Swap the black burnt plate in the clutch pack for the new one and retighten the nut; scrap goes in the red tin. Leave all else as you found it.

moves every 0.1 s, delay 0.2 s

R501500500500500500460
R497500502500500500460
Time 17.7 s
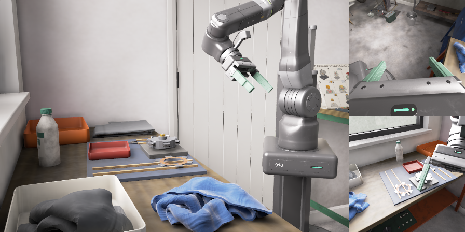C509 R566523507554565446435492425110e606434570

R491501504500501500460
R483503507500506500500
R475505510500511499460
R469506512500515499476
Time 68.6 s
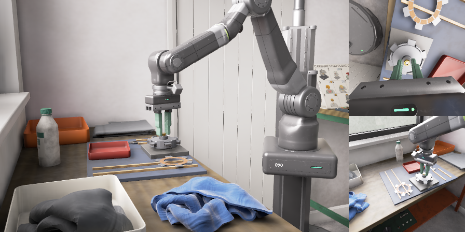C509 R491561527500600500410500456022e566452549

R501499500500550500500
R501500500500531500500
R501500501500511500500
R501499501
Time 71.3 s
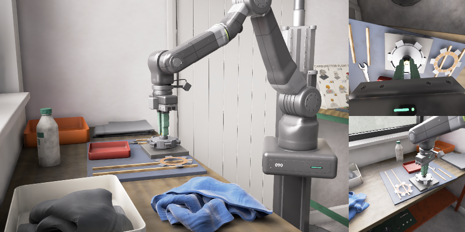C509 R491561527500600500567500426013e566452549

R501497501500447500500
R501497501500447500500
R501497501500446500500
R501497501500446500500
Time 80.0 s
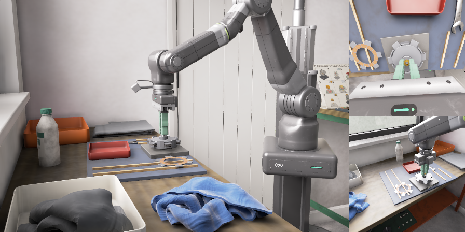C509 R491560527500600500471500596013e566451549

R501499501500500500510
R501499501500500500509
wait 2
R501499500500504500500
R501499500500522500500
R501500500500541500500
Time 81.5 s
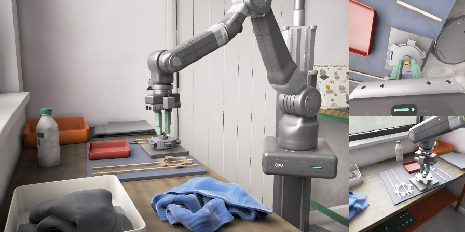C509 R491560527501600500589499546022e566452549

R501499500500553500500
R501499501500553500500
R501499501501552500500
R501499500501552500500
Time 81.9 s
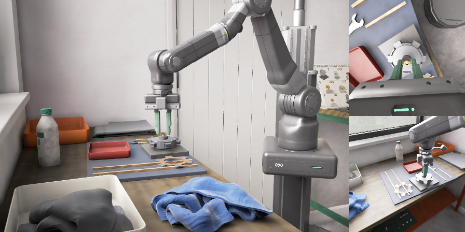C509 R491560527500600499595499469022e566452549

R501499500500552500500
R501499500500549500500
R501499501500531500500
hold
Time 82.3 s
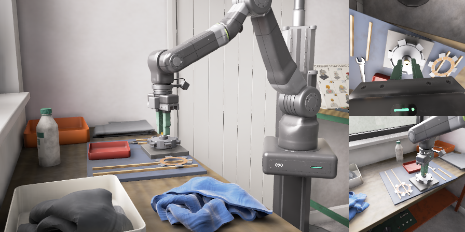C509 R491560527500600500546500411022e566452549

R501499500500502501500
R501499500500500501478
hold
hold
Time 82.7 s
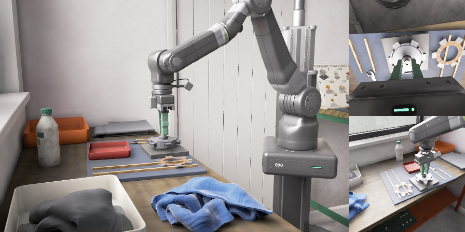C509 R491560527500600500529500404022e566451549

hold
hold
hold
hold
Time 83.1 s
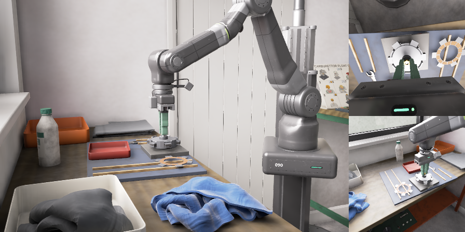C509 R491560527500600500529500404013e566451549

hold
R501499501500480500500
R501499501500460500500
R501499500500452500500
R501499500500452499500
R501499500500452500500
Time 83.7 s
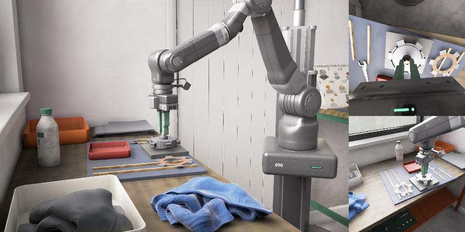C509 R491560527500600500570500428013e566451549

R501499501500452500500
R501498501500451500500
R501498501500451500500
R501498501500452500500
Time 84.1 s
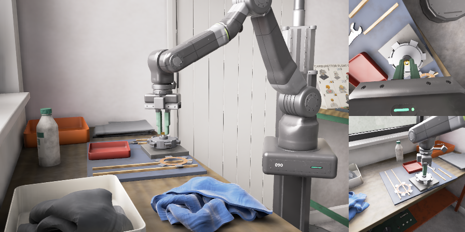C509 R491560527500600500600500493013e566451549

R501498500500452500500
R501498500500452500500
R501498501500452500500
R501498501500451500500
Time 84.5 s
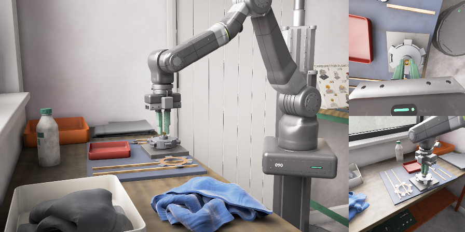C509 R491560527500600500580500560013e566452549

R501497501500455500500
R501497501500472500500
R501497501500490500500
hold
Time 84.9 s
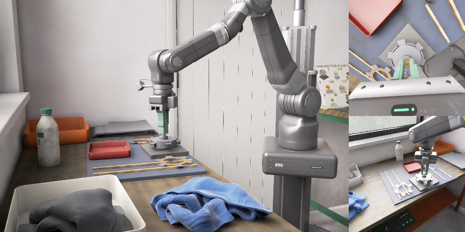C509 R491560527500600500532500595013e566451549

R501497501500500500500
hold
R501499501
R501499501500500500510
R501500501500500500509
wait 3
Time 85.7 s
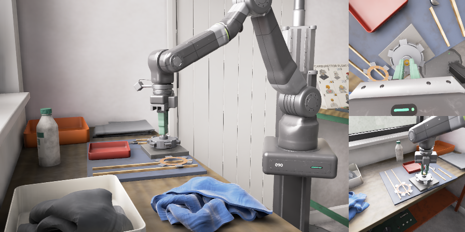C509 R491560527500600500530500595023e566451549

hold
R501499500500503500500
R501499500500519500500
R501499500500537500500
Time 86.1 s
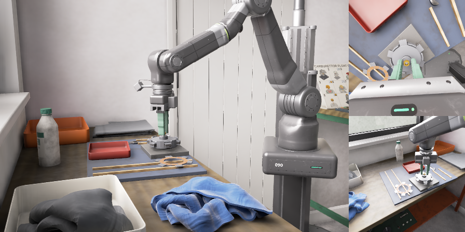C509 R491560527500600500531500595022e566452549

R501499500500545500500
R501499500500546500500
R501499500500547500500
R501499500500547500500
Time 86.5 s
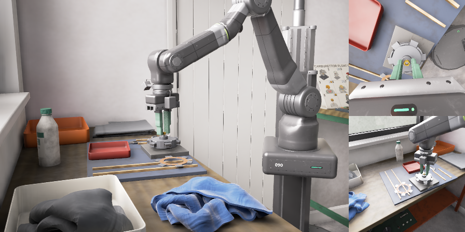C509 R491560527500600500580500560022e566452549

R501499500500546500500
R501499501500546500500
R501499501500547500500
R501499500500547500500
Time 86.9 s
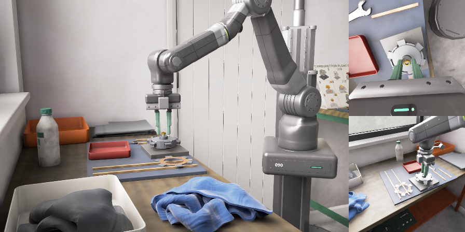C509 R491560527501600500600499494022e566452549

R501499500500546500500
R501499500500543500500
R501499501500527500500
R501499501500510500500
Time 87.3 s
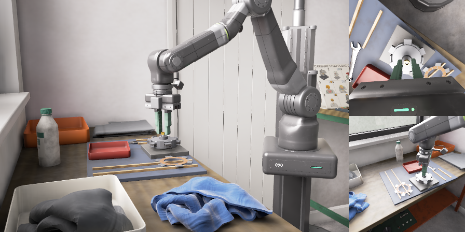C509 R491560527500600500574499432022e566452549

hold
R501499500500500500478
hold
hold
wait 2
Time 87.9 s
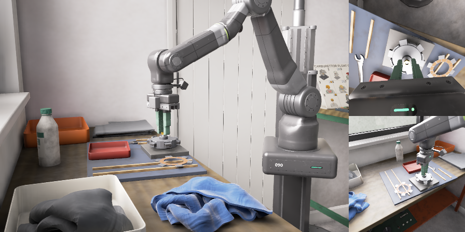C509 R491560527501600500567499426022e566452549

hold
hold
hold
R501499500500480500500
R501499500500461500500
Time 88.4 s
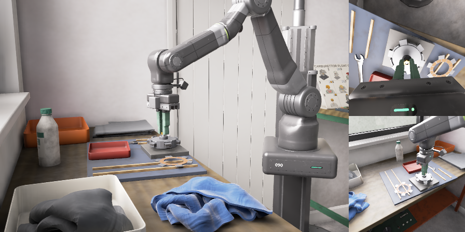C509 R491560527501600500567499426013e566452549

R501499500500454500500
R501499500500454500500
R501499500500454500500
R501498501500453500500
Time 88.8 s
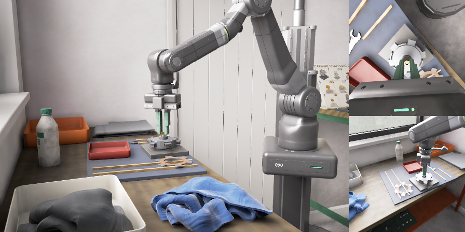C509 R491560527501600500598499480013e566452549

R501498501500453500500
R501498501500454500500
R501498500500454500500
R501498500500453500500
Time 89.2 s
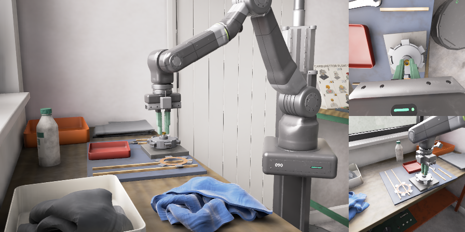C509 R491560527500600500588499548013e566452549

R501497500499453500500
R501497501500457500500
R501497501500473500500
hold
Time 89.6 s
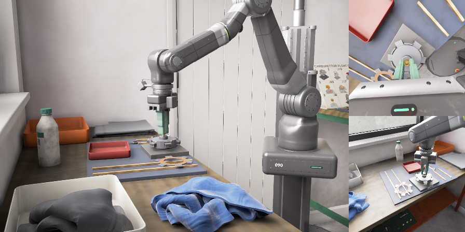C509 R491560527500600501538499592013e566452549

hold
R501500500500500500500
R501499500
R500495501
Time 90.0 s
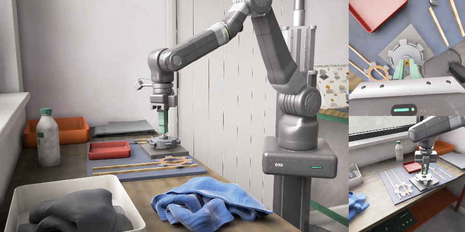C509 R491559527500600500530500595013e566451549

R499491502
R494490505
R489491508
R481495513500499500500
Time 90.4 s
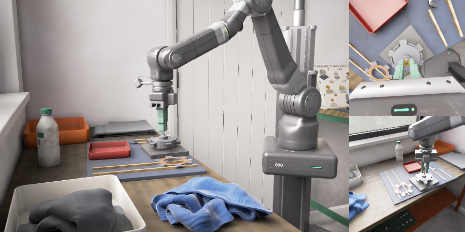C509 R489556528500600500530500595013e566451550

R475498517
R474500517500499500500
R479502514500499500500
R486507509500499501500
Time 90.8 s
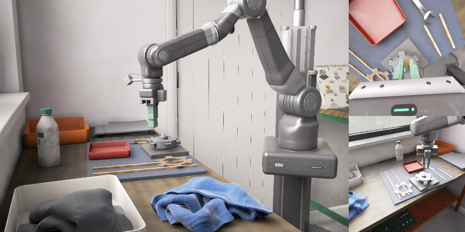C509 R479555534501600500529499596013e560455552

R493513505500499501500
R498522502
R500528501500499500500
R500525500
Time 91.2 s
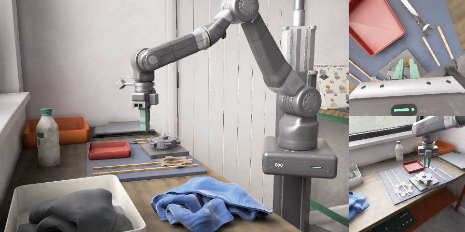C509 R475562537500600500528500596013e555458552

R501517500
R502508500
hold
hold
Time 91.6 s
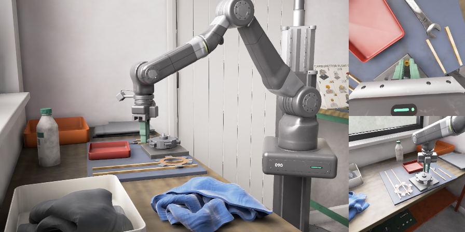C509 R475570537500600500527500596013e552461551

hold
R500500501
R500502501
R501504501
R501504500
R501503500
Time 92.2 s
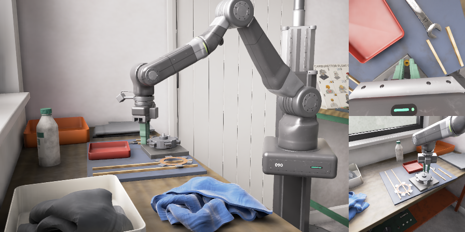C509 R475571537500600500527500596013e551462550

R501499500
hold
hold
hold
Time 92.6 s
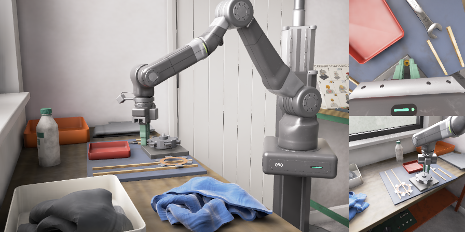C509 R475571537500600500527500596013e551462550

hold
hold
R501499500500500500513
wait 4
R501494501
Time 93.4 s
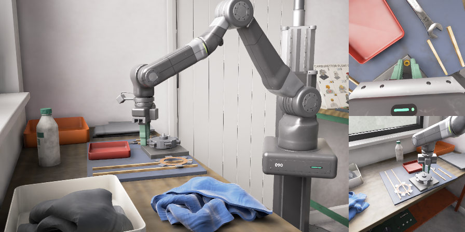C509 R475571537500600500527500596026e551462550

R501488501500500501500
R500482501501500506500
R499478500503500512516
R500477499505500515500
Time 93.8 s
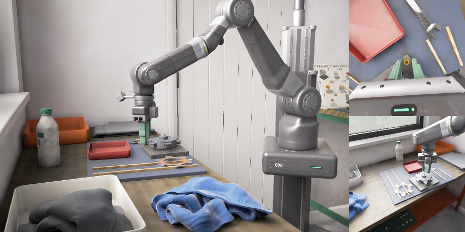C509 R475568537499600501527500596026e554459551

R503479498505500517500
R506483497505499517500
R510486495505499517500
R512490493505500518500
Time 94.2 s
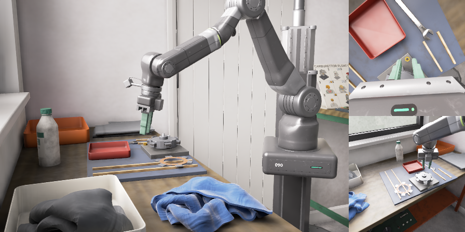C509 R475559536476597507527500596032e566451551

R513492492505500518500
R514495492505499517500
R515497492505499517500
R515497491504499518500
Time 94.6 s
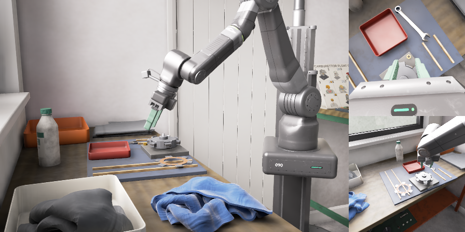C509 R480555533452587514526499596042e575446550

R515496491504499518500
R515497491503499514500
R513497491502499511500
R508497495
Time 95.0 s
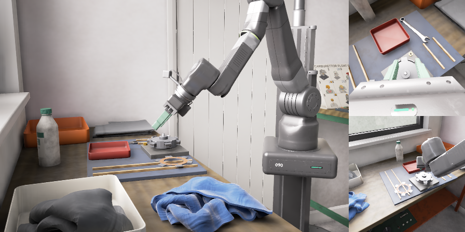C509 R487554529432571518525499597042e578445550

R503498498500500502500
R500499500500500501500
hold
hold
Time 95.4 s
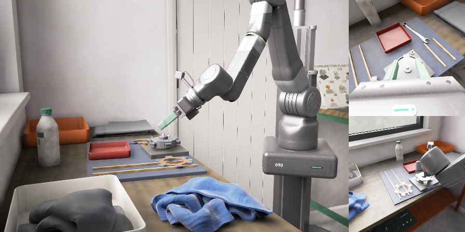C509 R489554527427565518524500597042e579445549

R501504501
R501510501
R501515500
R501516500
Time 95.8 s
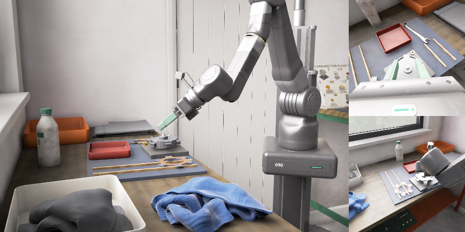C509 R489555528426565519524500597042e577446549

R501512501
R501507501
hold
hold
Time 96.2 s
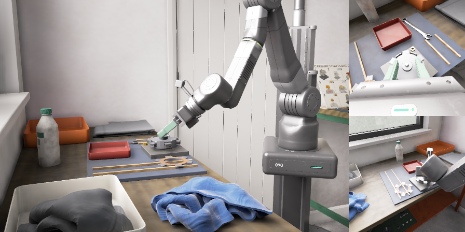C509 R489561528426565519524500597042e573448547

R501500500500500500460
R501500500500500500460
R501499500500500500460
hold
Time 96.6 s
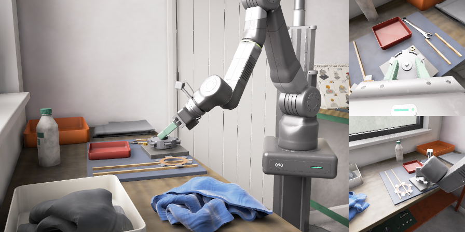C509 R489562527427565519524500597042e573448547

hold
hold
hold
R501499501500500500473
hold
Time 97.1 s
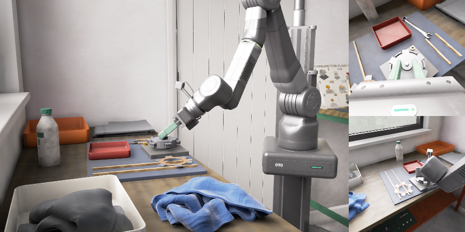C509 R489562527427565519524500597027e573448547

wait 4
R501493500
R501486500
R501478501
R500473504500501500500
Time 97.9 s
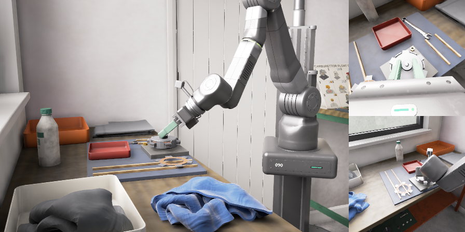C509 R489560528427565519524500597027e574448547

R498477511500502500500
R496485519500503501500
R492492532500506501500
R489497543500507500500
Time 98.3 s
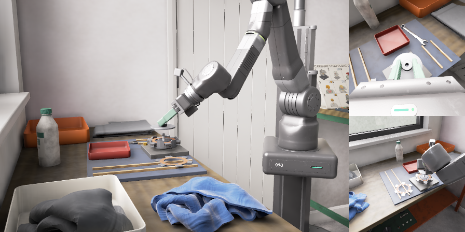C509 R488550532427565520527500596027e580443552

R487499549500508500500
R487499550500508500500
R488500544501507500500
R491502536501506501500
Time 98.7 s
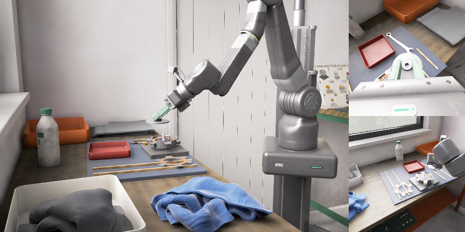C509 R482550552430566528538500593027e577443559

R494509525500506501500
R498519515500505500500
R500529506500505500500
R501535502500505500500
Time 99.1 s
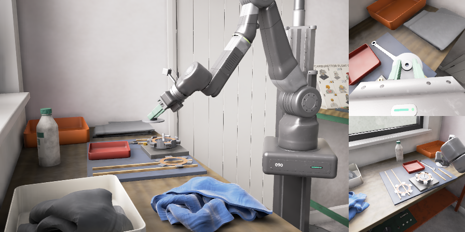C509 R479554564433565534545500589027e571445562

R501530500
R501521500500501500500
R502510500
R501502500
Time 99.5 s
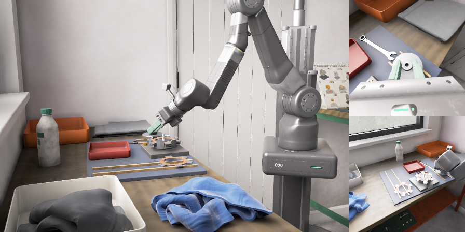C509 R479567564434565538550500587027e561452560

hold
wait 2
R501500500
R501501500
R501503500
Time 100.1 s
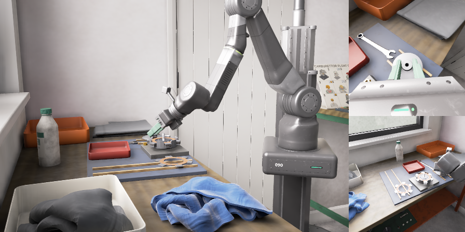C509 R479568564434566537550500587027e561452560

R501504500
R501504500
R501503500
hold
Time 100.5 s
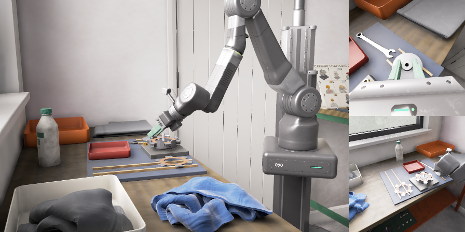C509 R479570564434566537550500587027e559453559

R501499500
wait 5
R500499500500500500513
hold
hold
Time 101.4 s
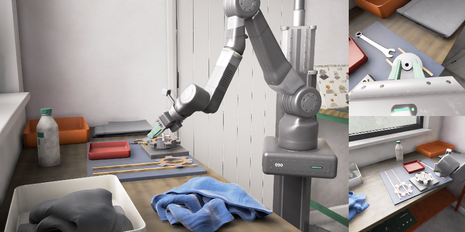C509 R479570564434566537549500587027e559453560

hold
R501497500
R501491500
R502484500499500498490
